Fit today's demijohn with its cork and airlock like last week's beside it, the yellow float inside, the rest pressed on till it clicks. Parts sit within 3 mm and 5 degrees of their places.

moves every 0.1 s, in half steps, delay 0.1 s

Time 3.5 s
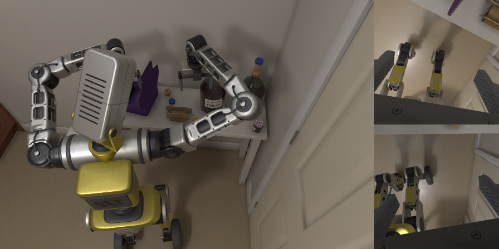C554 R504705442500600500599500510110e543664383 L427718456500600500599500510110e360674430

hold
R500496500 L500496500
R500484500e500484500 L500482500e500484500
R500466500e500466500 L500466500e500466500
R500454500e500456500 L500454500e500456500
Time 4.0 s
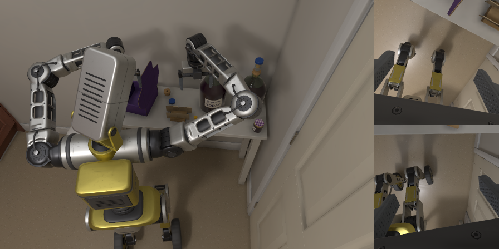C554 R504702442500600500599500510110e543662383 L427715456500600500599500510110e360673430

R500450500e498454500 L500450500e502454500
R500452500e498454499 L500452500e502454500
R500456500e500458500 L500456500e500456500
R500458500e500458500 L500458500e500458500
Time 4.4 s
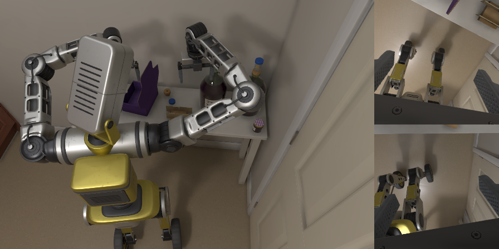C554 R504691442500600500599500510110e543652383 L427705456500600500599500510110e360663430

R500460500e500458500 L500458500e500458500
R500460500e500460500 L500460500e500460500
R500468500e502464500 L500470500e499464502
R500484500e504476501 L500484500e499476502
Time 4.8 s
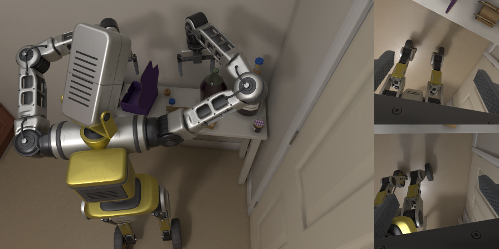C554 R504682442500600500599500510110e543643383 L427696456500600500599500510110e360654430

hold
hold
L500500500
hold
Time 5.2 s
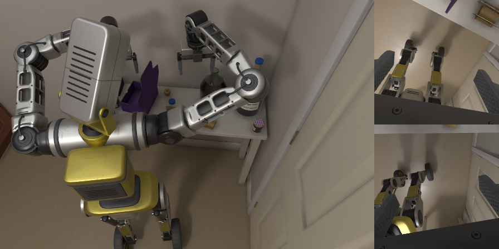C554 R504682442500600500599500510110e543640383 L427695456500600500599500510110e360651430

hold
B500500497
B500500491
B501500483
B501500475
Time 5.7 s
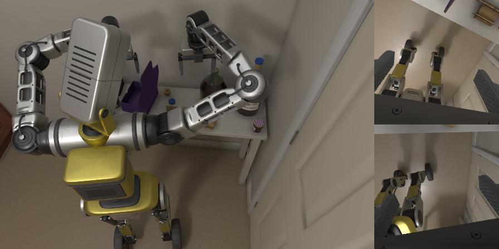C554 R506681440500600500600500508110e544640381 L428695456500600500600500509110e361651431

R502500500 L502500500 B501500468
L502500500 B501500460
B502500453
B502500447
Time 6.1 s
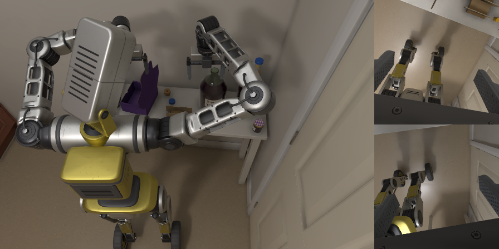C554 R514681432500600500600500498110e546640371 L439695456500600500600500498110e369651437

B502500441
B502500435
R501500498 B502500430
L502500500 B502500427
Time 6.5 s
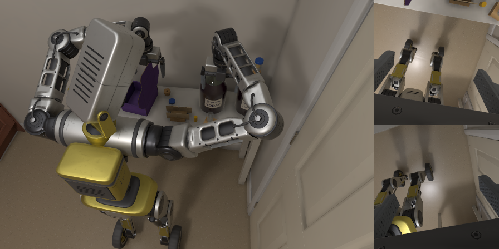C554 R527681415500600500598500479110e546640350 L458695452500600500598500479110e384651447

B503500424
B503499421
B503499418
B503500417
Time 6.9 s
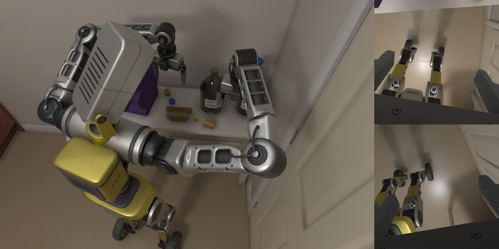C554 R539681391500600500590500457110e542641324 L480695444500600500590500457110e407651455

R500498498 B502500417
B502500418
B503500420
B503500422
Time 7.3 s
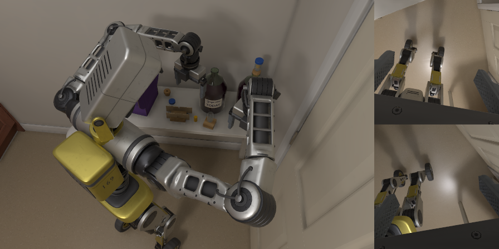C554 R544681362500600500576500436110e531641296 L500695428500600500577500436110e432651458

B503500424
B502500427
R500500500 B502500432
B502499437
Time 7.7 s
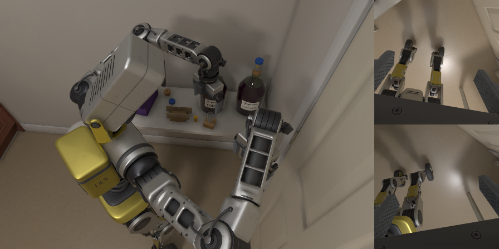C554 R543681337500600500560500420110e514641275 L515695411500600500560500420110e456651455

R500500502 B502500443
B502500449
B502500455
L499500502 B501500462
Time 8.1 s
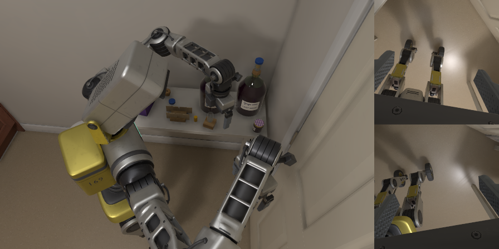C554 R538681319500600500546500411110e499640262 L523695396500600500546500411110e473651449

B501500470
B501500478
R500500502 B500500486
R501500504 L500500502 B500500494
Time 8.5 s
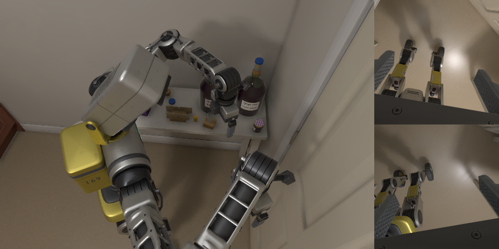C554 R535681310500600500538500407110e489640256 L526695388500600500538500408110e482651445

hold
hold
hold
hold
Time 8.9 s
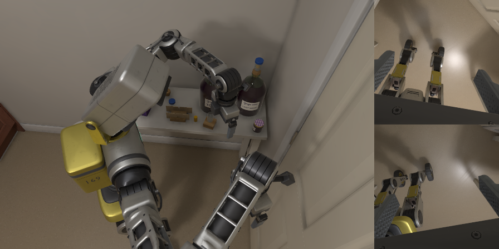C554 R534681310500600500537500407110e489640256 L527695388500600500538500407110e483651445

L492512516501492498460
L484526539501482498460
L475538561501472496474
L468548573503466493500
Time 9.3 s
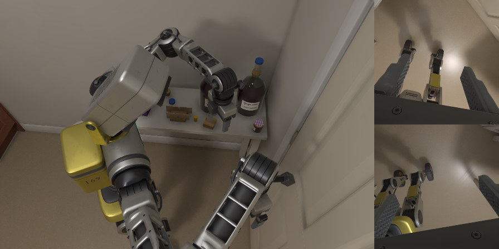C554 R534681310500600500537500407110e489640256 L524699393502600501546500411066e481652449

L463554580504462493500
L464556584505458495500
L463556587507458494500
L463554587507460494500e444516558
